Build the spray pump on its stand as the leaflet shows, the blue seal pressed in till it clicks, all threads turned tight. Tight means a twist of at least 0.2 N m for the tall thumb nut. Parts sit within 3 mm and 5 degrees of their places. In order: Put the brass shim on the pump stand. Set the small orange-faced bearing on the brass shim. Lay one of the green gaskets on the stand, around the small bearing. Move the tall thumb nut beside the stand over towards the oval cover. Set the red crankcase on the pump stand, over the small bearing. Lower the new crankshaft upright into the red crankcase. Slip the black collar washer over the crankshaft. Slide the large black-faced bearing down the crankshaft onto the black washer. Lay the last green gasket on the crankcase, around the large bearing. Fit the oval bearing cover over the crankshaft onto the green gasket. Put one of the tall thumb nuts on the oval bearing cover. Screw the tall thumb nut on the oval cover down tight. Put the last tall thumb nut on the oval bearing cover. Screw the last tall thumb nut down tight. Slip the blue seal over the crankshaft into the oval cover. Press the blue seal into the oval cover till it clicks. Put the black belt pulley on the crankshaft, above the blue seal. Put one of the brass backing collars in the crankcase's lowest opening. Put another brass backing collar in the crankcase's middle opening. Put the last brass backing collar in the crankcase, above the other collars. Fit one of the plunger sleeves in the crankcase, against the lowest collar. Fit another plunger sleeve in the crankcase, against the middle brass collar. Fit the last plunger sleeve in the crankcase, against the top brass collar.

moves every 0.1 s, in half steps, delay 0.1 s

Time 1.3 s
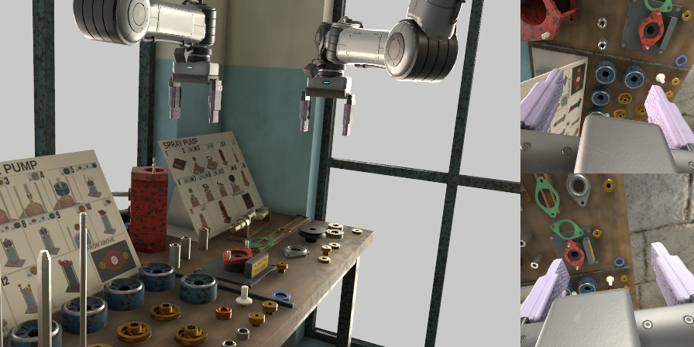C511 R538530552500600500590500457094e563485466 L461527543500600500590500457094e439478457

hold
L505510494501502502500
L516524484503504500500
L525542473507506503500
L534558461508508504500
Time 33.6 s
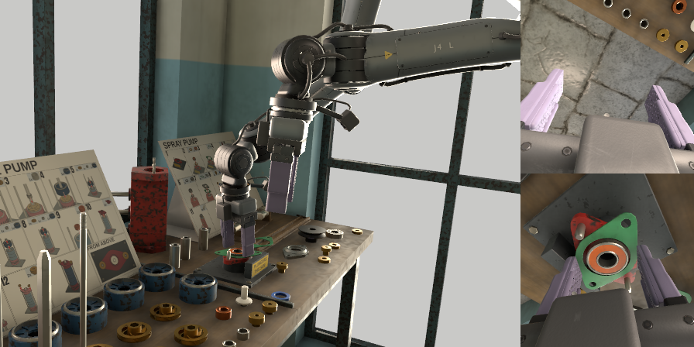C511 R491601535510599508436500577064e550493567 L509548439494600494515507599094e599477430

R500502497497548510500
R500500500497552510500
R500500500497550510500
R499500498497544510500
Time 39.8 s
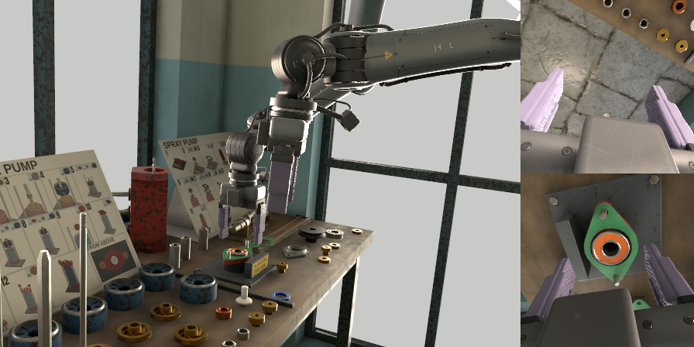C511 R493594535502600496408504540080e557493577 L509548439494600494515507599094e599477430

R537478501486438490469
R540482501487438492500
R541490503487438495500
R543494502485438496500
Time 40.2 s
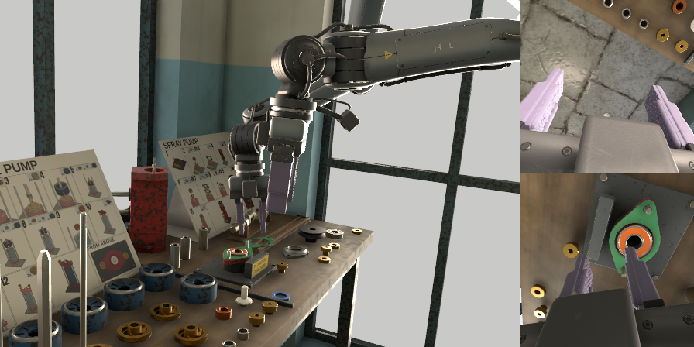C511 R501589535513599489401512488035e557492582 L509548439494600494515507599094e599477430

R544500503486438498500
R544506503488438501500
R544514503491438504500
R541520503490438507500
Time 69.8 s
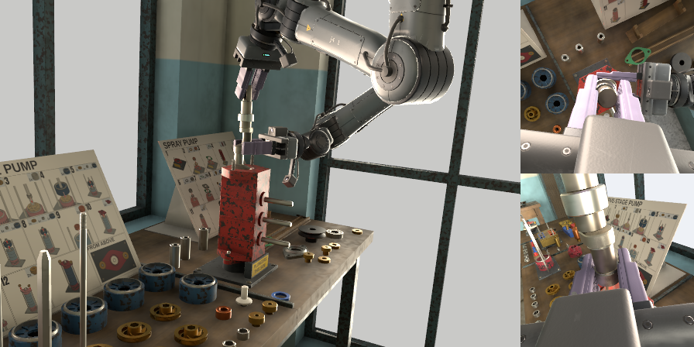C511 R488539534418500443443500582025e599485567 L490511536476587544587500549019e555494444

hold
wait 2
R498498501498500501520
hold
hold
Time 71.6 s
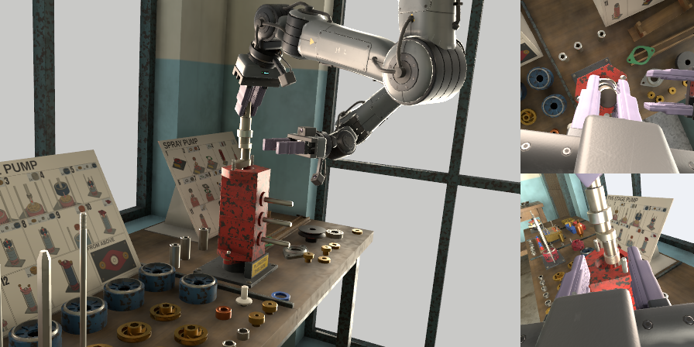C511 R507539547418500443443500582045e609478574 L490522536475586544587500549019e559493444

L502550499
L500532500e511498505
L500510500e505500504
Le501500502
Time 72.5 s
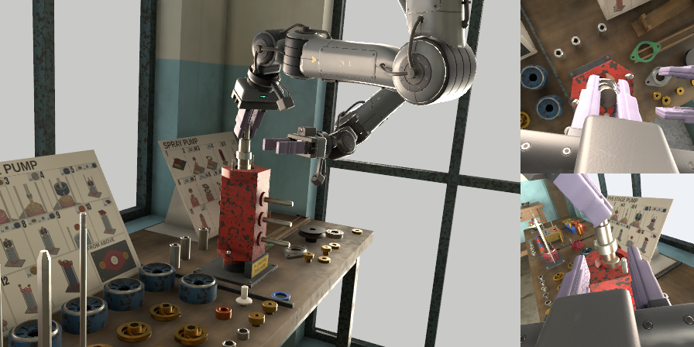C511 R506539547418500443443500582045e609478574 L490532537476587543587500549019e563493445

L502514499
R500500500 L499512498
L500504500
hold
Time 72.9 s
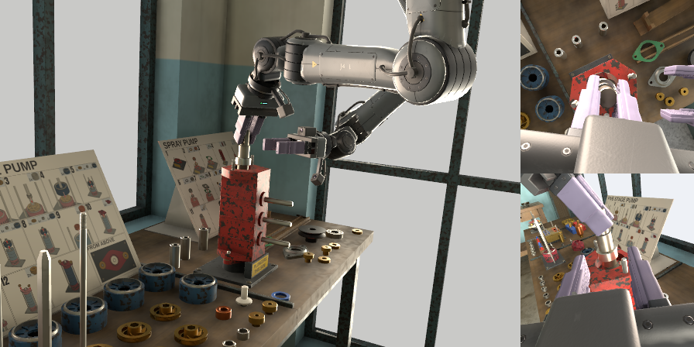C511 R506539547418500443443500582045e609478574 L490536536475587543587501549019e563493444

hold
hold
L500506500
L500520500
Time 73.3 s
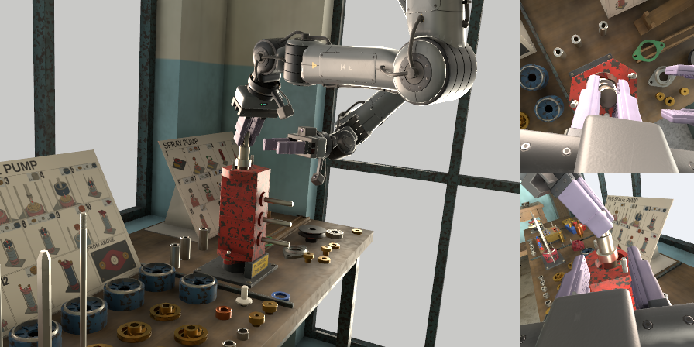C511 R506539547418500443443500582045e609478574 L490536536475587543587501549019e563493444

L500524497
L499518498
L497518500e505500507
L499516498e507498507
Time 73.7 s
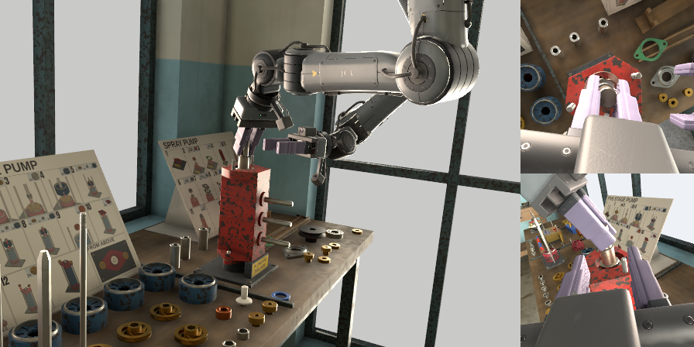C511 R506539547418500443443500582045e609478574 L490543536475587543587501549019e564493445

Le502500499
L500500497
hold
hold
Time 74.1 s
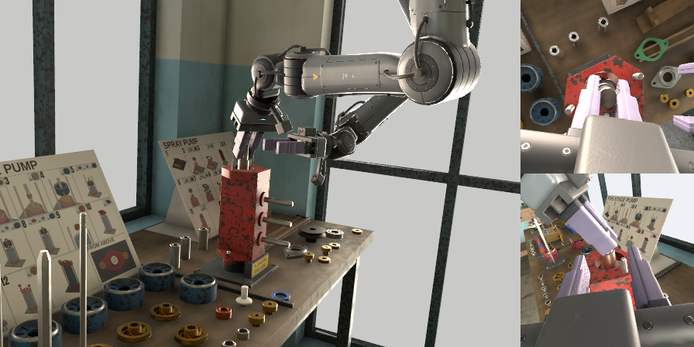C511 R506539547418500443443500582045e609478574 L490544537475587543587501549019e565492446

hold
hold
L499500498500500500517
hold
hold
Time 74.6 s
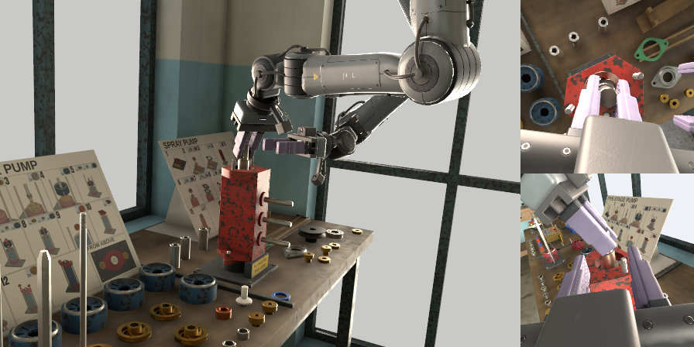C511 R506539547418500443443500582045e609478574 L490544536475586544587500549019e565492446

hold
hold
hold
hold
hold
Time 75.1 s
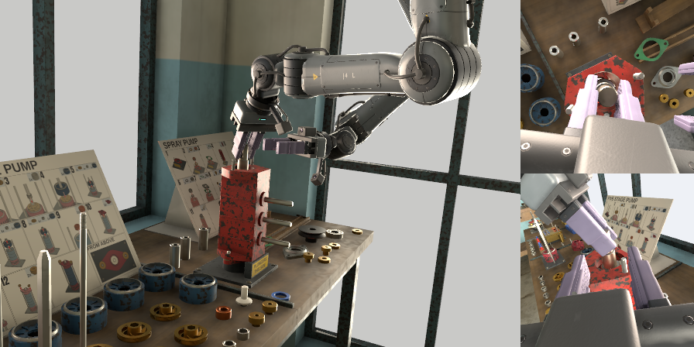C511 R506539547418500443443500582045e609478574 L490544536475586544587500549030e565492446

hold
hold
R501502512496502498460 L504486492
R504508534487508492460 L512458479
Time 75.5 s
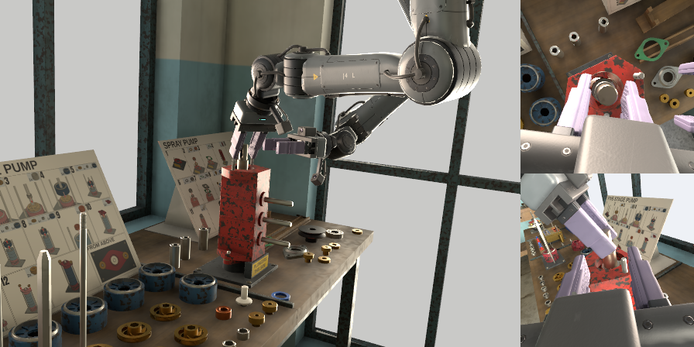C511 R506539547418500443443500582045e609478574 L490544536475586544587501549036e565492446

R511518564474516484460 L518446463
R516528592464522474461 L520452449
R518536612461528466500 L520470427498494497500
R520540618463532462500 L521490402495480493500
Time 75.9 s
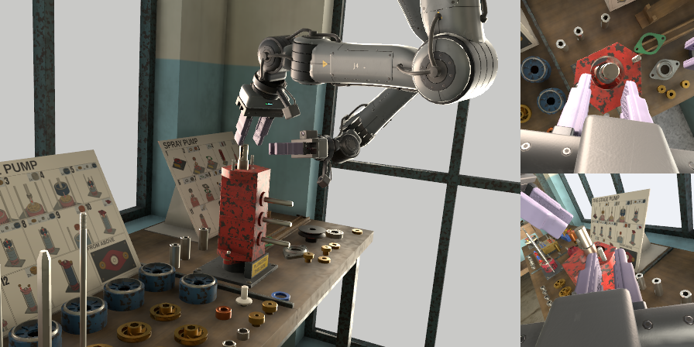C511 R508543560412501452454522586011e609478574 L494534529475586544587501549036e570491439

R523544619468532461500 L522506382494470492500
R523548619471534459500 L520514376491466491500
R523548619474538457500 L518518380490464490500
R524548610479540456500 L516520376491464487500
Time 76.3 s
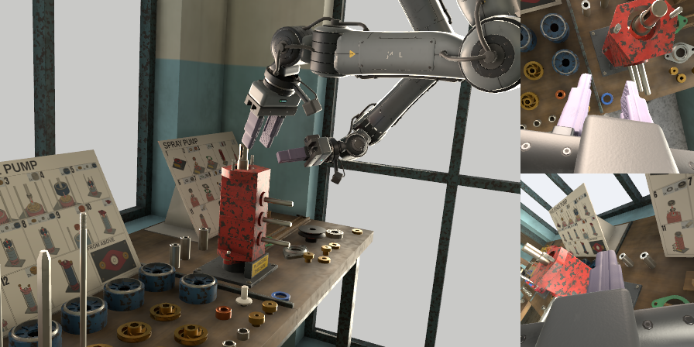C511 R514554590405522476492555583000e610478570 L499534501472590533574498568036e585484423

R526548606482542454500e493506466 L518524377490464485500e575460513
R527548604485542454500 L520526379488464484500e564464525
R525548598486544456500 L517526375486462483500e551472535
R526546592487546458500 L519526374485462482500e537480542
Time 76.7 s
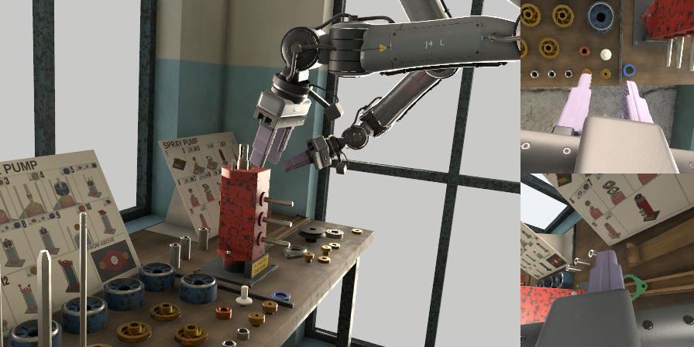C511 R520564613414551500536562570000e607479564 L503540474476595518552497585036e600476430

R528546588490546458500 L521526380485464482500
R525544580491548460500 L519526381482464481500
R526544575492550461500 L516522398482466481500
R527544569494550460500 L511516421484472484500
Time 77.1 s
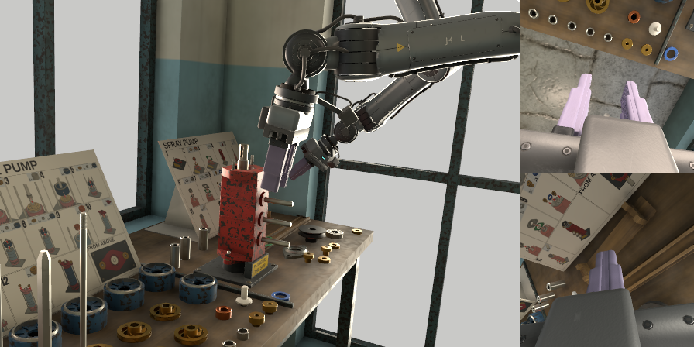C511 R525573630434573519571551548000e603482562 L507545451485599503529502596036e603474435

R527542566495550462500 L507512451490482490500
R525542560495552465500
R525542556496552466500 L502502499499498498500
R522542548496554466500 L500500500
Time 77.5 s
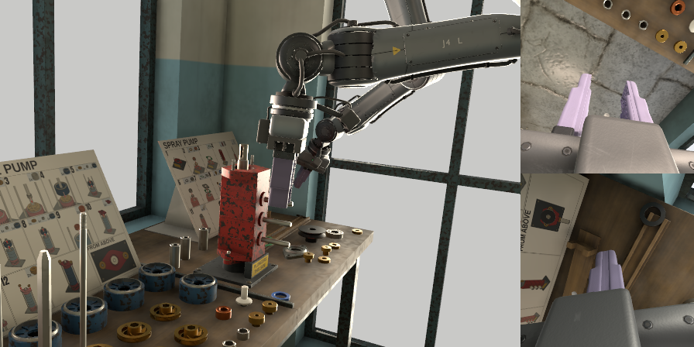C511 R532583645468588534595530513000e592487563 L509547439494600494516507599036e600476431

R522542538495554469500
R519542533495552472500
R516544526498544477500
R508544514500530483500
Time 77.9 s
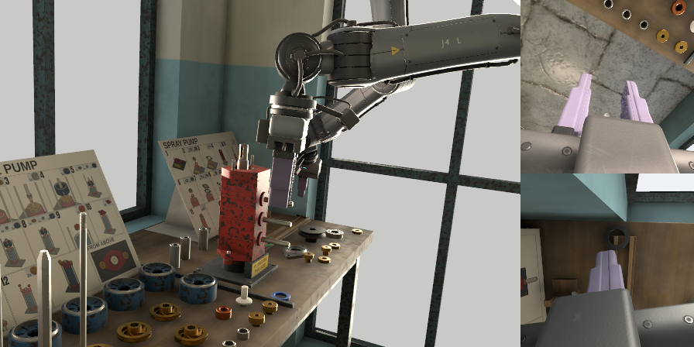C511 R537593654503593536596507472000e577492571 L509547439494600493515507599036e600476430

R506534505500516490500
hold
hold
R500500500500500500500
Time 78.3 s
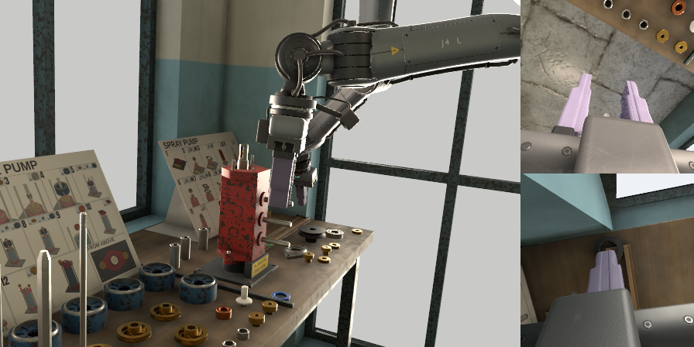C511 R539599656516593534590500457000e568493577 L508547439494600493515507599036e600476430

hold
R498508501
R500522503
R499530506
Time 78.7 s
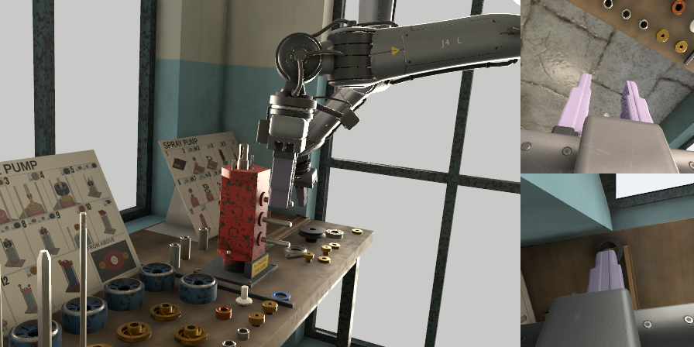C511 R539601656516593534590500457000e567493578 L509547439494600493515507599036e600476430

R499530506
R501522504
R501514502
R500510500
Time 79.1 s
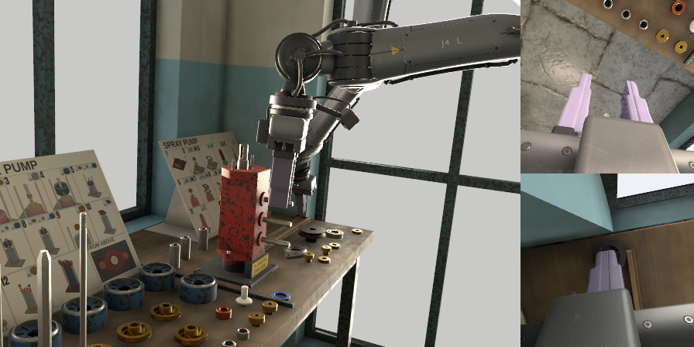C511 R539606657516593534590500457000e562492583 L509547439494600494515507599036e600476430

R500508500
R500506500
hold
hold
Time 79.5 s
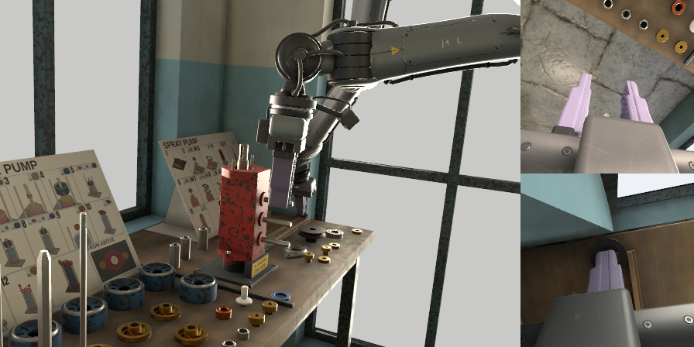C511 R539608657516593534590500457000e560492584 L509547439494600494515507599036e600476430

R497502492499500498500
R494502485498500497500
R492504479
R494504477
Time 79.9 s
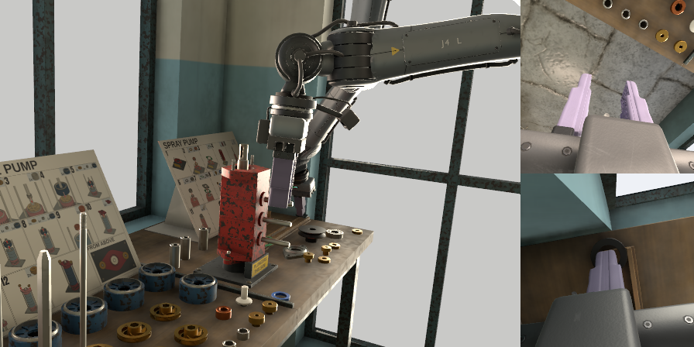C511 R538608656517593533590499457000e560492583 L509547439494600494515507599036e600476430

R498504477
R500504476
R502504474
R500504476
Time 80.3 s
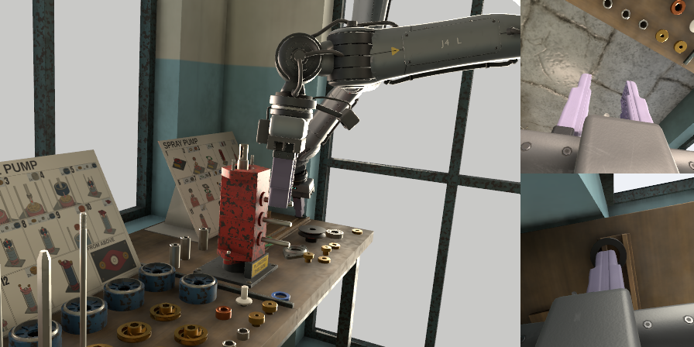C511 R537608652517593534590499457000e561492580 L509547439494600494515507599036e600476430

R501504477
R501504477
R500504483
hold
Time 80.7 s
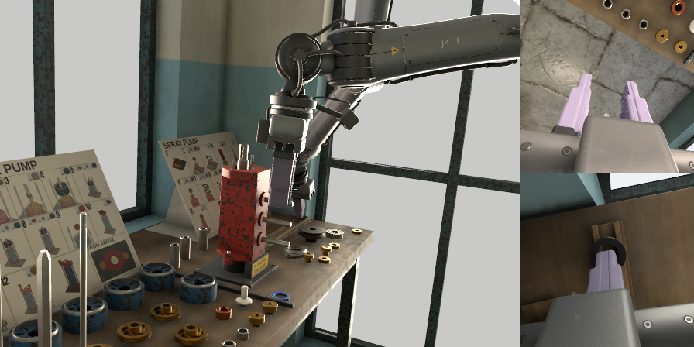C511 R537608647517593534590499457000e562493577 L509547439494600494515507599036e600476430

hold
hold
hold
R502480499494502502500
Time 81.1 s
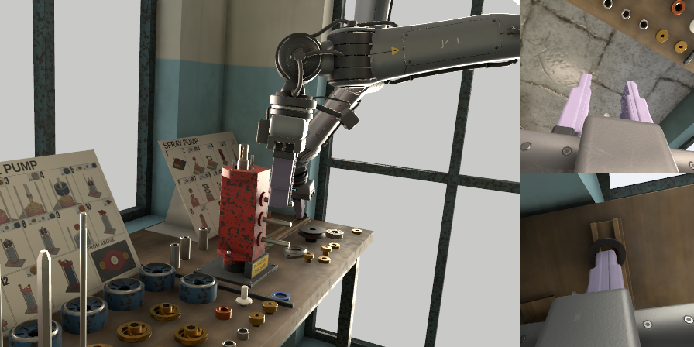C511 R537608647517593533590499457000e562493576 L509547439494600494515507599036e600476430

R503460500486502505540e537502483
R506456513480502509540
R512462524478502513540
R509482523481500511540
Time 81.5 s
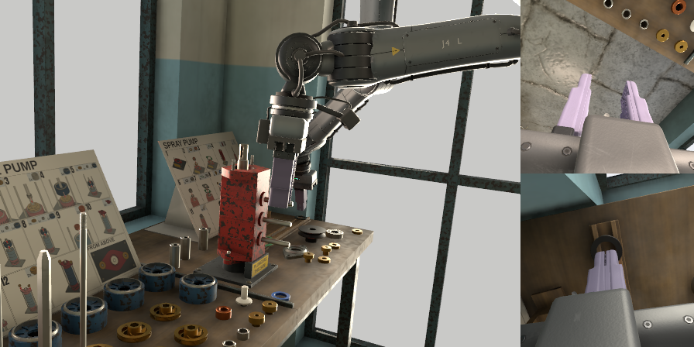C511 R538600649513597522590499456008e568493574 L509547439494600493515507599036e600476430

R506502513489498508535
R501506504
hold
hold
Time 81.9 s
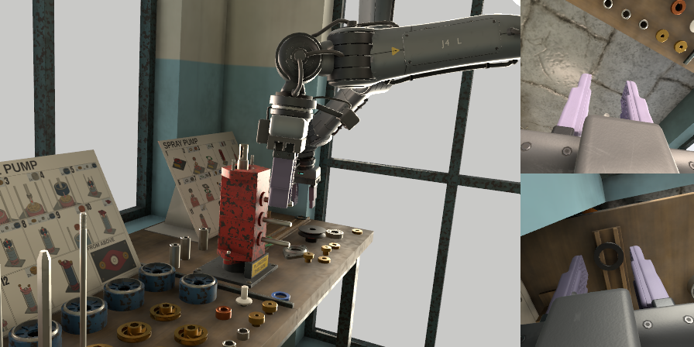C511 R539600651507599515590500457050e567493576 L509547439494600493515507599036e600476430

hold
hold
hold
R501502502
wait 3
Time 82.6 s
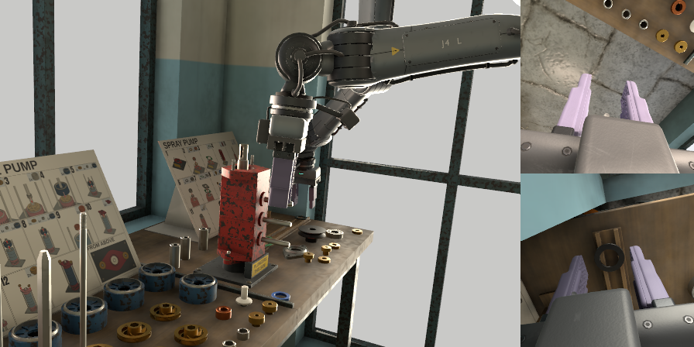C511 R539600651507598516590500457050e567493576 L509547439494600493515507599036e600476430

R500526497
R499548496
R496544498500498500500
R497530500
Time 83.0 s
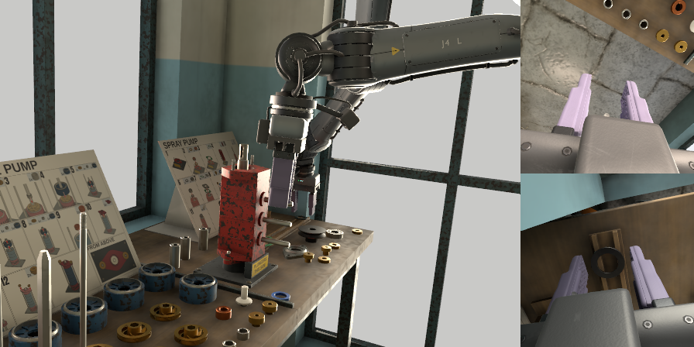C511 R539607651507599515590500457050e564493579 L509547439494600493515507599036e600476430

R500516500
hold
hold
R503500500500500500486
hold
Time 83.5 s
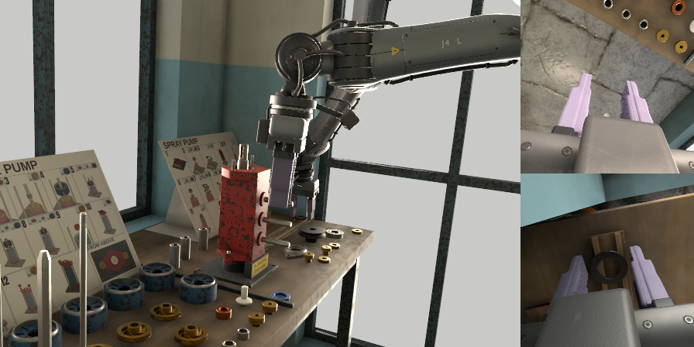C511 R539609651507598516591500458050e562492583 L509547439494600494515507599036e600476430

hold
hold
hold
hold
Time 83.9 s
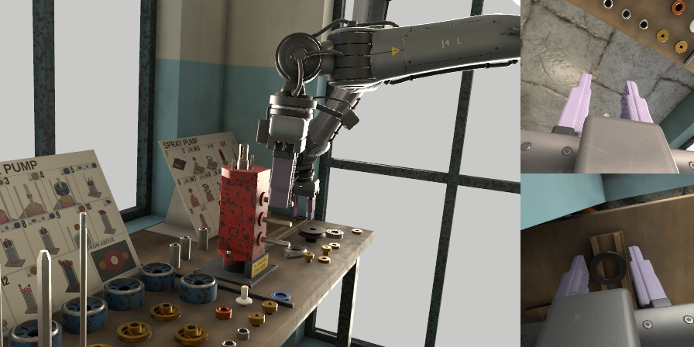C511 R539610651507598516591500458041e562492583 L509547439494600493515507599036e600476430

hold
R500500500500500500493
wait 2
R495464493499498498504
R491426484499494498500
R483410463499484496500
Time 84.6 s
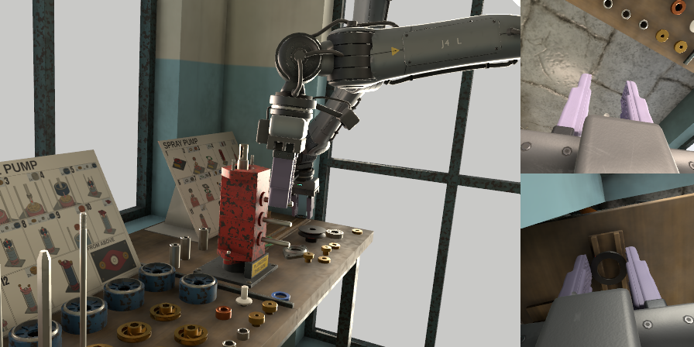C511 R538604650508599515591499459041e566493576 L508547439494600494515507599036e600476430

R476406446499474496500
R467408433498470494500
R464416425498470494500
R461420420498470494500
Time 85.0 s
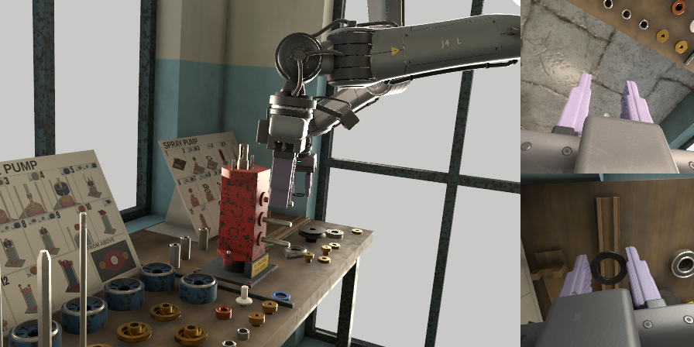C511 R534586640508598516596496474041e576492564 L509547439494600493515507599036e600476430

R461424417497470495500
R462426414497468495500
R459430411496468498500
R458432410496468498500
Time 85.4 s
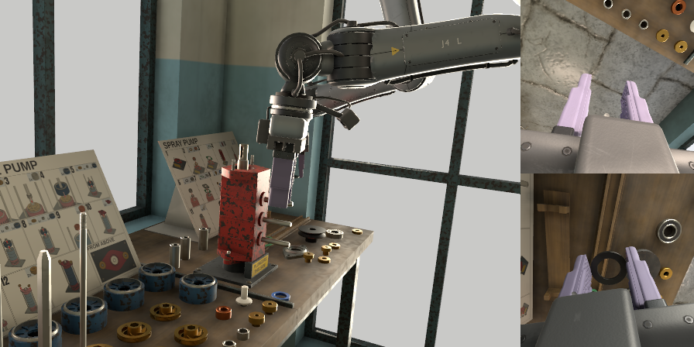C511 R524567619508598517600492500041e593487562 L509547439494600493515507599036e600476430

R457434408496468498500
R460438408496470498500
R458440405496468501500
R458442402496468501500e500492559
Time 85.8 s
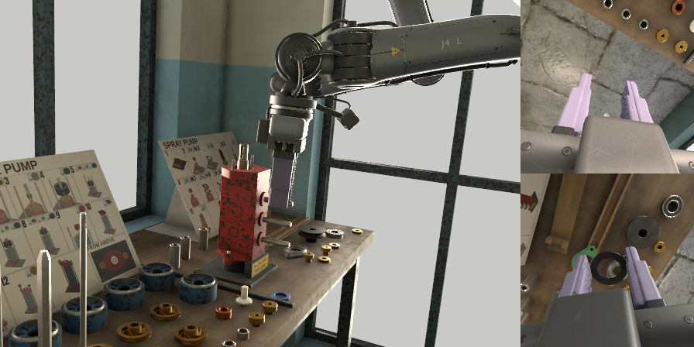C511 R516554602505598517598491520041e599484571 L509547439494600494515507599036e600476430

R457444401496468501500e483498556
R457446401497468502500e467506550
R457448398497466502500
R457452398498466504500
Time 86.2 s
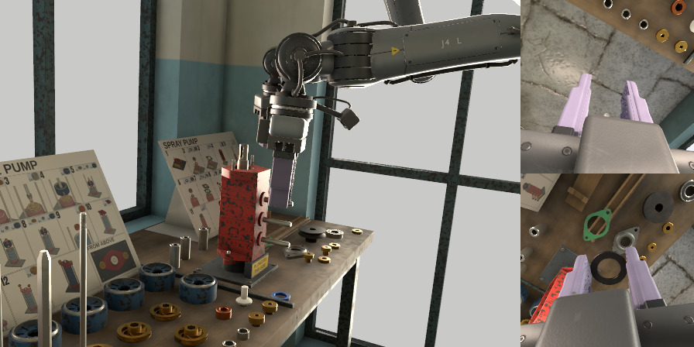C511 R507542581500599515590493543041e596483585 L509547439494600494515507599036e600476430

R456456396496466505500
R457462394497466507500
R457466391497468507500
R460474398499472506500
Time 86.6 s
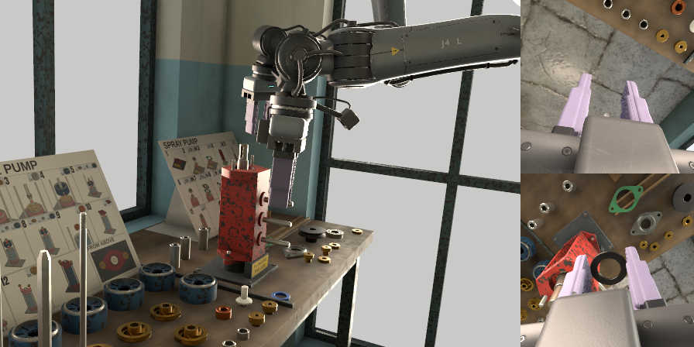C511 R496531555492599513574497567041e578488590 L509547439494600493515507599036e600476430

R467486408499480506500
R477502433500488503500
R488514459
R496516481
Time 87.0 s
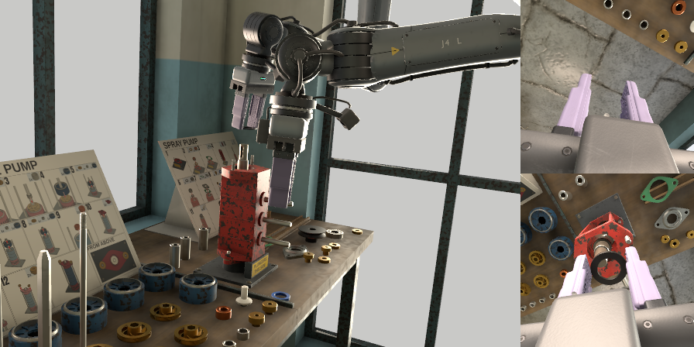C511 R490529537488599512564499577041e566491587 L508547439494600493515508599036e600476430

R499512496
R500506500 L500500500
hold
hold
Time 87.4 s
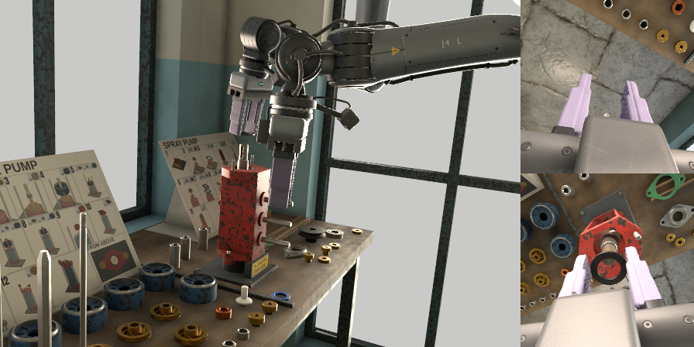C511 R490531536488599511564499576041e566491587 L509547439494600493515507599036e600476430

hold
R498518501
R498536501
R501532502
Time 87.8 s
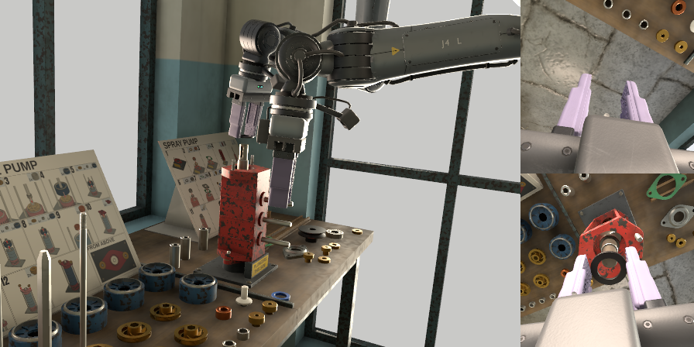C511 R489534536488599511564499576041e566491587 L509547439494600493515507599036e600476430

R501522502
R500528500
R500534500
R500532500
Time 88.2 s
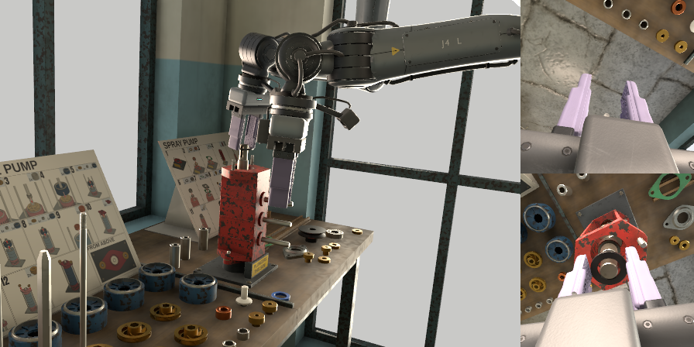C511 R490542536488599511565499576041e566491588 L509547439494600493515507599036e600476430

R500524500
R500512500
hold
R500500500
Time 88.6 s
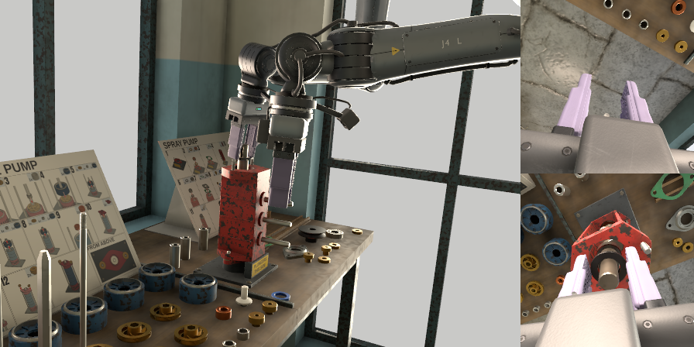C511 R490545536488599511564499576041e566491588 L509547439494600493515507599036e600476430

hold
R500502500
R500508500501500502500
R500516500
R498522501
R500526500
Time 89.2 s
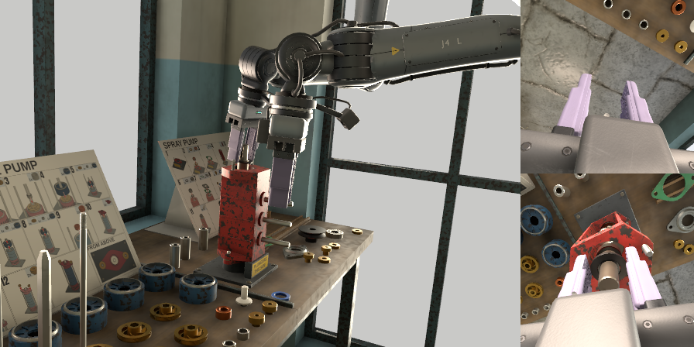C511 R489548536487598512565499576041e565491589 L509547439494600494515507599036e600476430

hold
R500504500
hold
hold
R502472499
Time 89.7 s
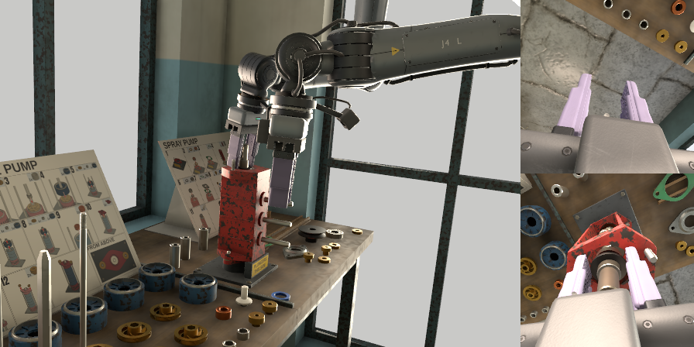C511 R489550536487598512565500576041e565491589 L509547439494600493515507599036e600476430

R502444499
R500432500
R500434500
R500440500e504502488
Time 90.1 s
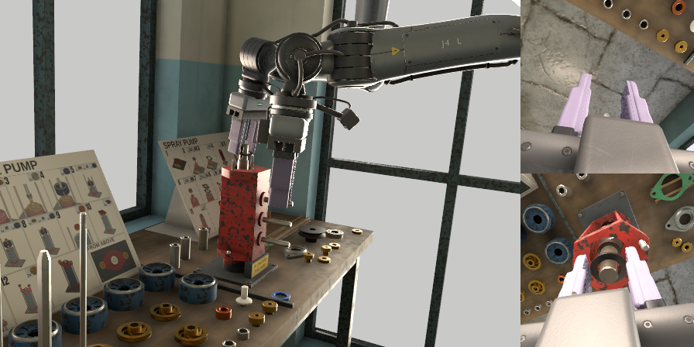C511 R490540536487598512564500576041e565491589 L509547439494600494515507599036e600476430

R500452500
R500472500500502500500
hold
hold
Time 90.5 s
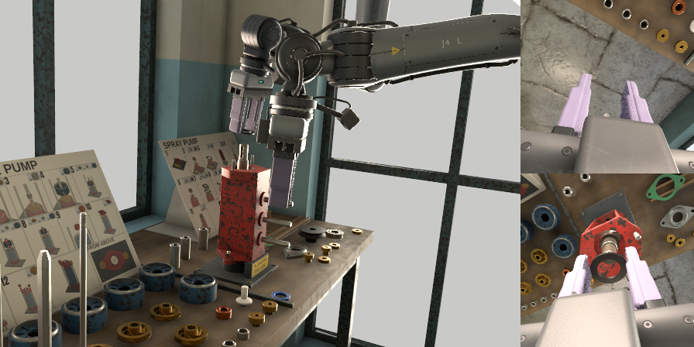C511 R490530536487598512565500576041e566491587 L509547439494600494515507599036e600476430

hold
R500498500495512496500
R501496502491526494500
R504496502489540491500
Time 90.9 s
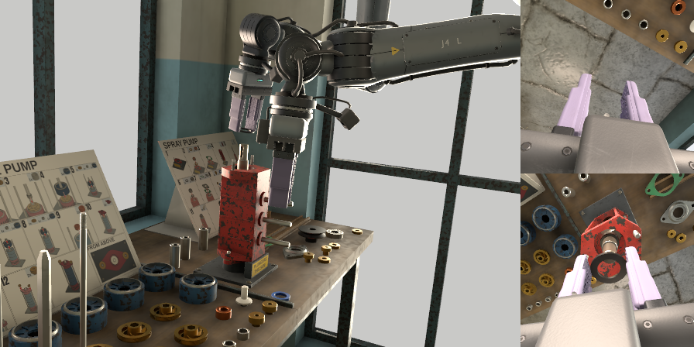C511 R490529536489599510570501572041e566491585 L509547439494600494515507599036e600476430

R502496503486548488500
R501500502485546489500
R503502500487540492500
R502506503491530494500
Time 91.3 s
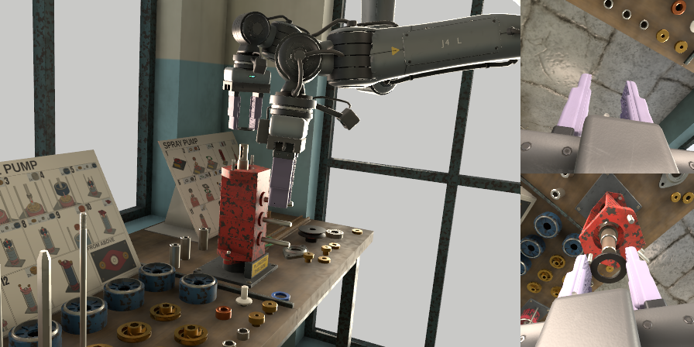C511 R490529537499600501590500544041e570493576 L509547439494600493515507599036e600476430

R501508502495518496500
R499510498499508498500
R500510500
R500506500500500500500
